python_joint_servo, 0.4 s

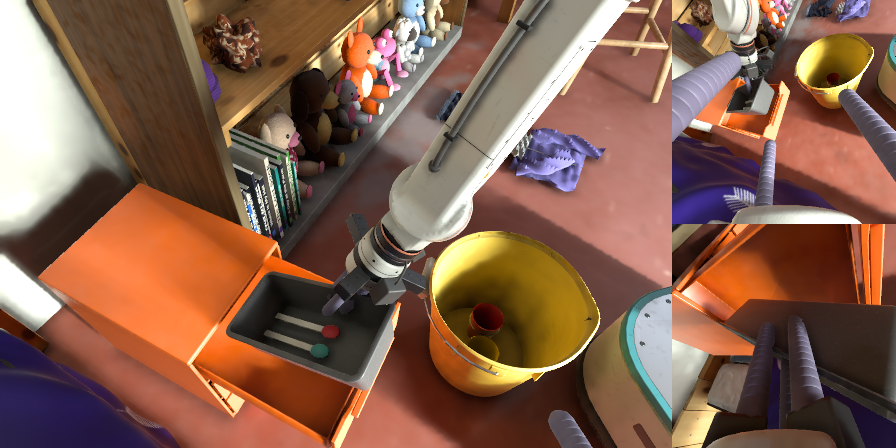R joints 130 12 0 104 48 8 49, 687 -318 356, 48 -5 -87, -79 40 -46, 18. L joints 130 24 28 100 51 -60 60, 569 -21 558, -16 -88 -44, -93 29 -23, 116. Torso joints 243. Camera 744 -20 940, -13 -60 -79, -97 24 -3
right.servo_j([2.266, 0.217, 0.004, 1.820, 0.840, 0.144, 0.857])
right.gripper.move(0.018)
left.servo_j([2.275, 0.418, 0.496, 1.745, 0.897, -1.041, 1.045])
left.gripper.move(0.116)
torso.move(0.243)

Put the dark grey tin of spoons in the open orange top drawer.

right.servo_j([2.161, 0.313, 0.066, 1.740, 0.729, 0.232, 0.826])
right.gripper.move(0.000)
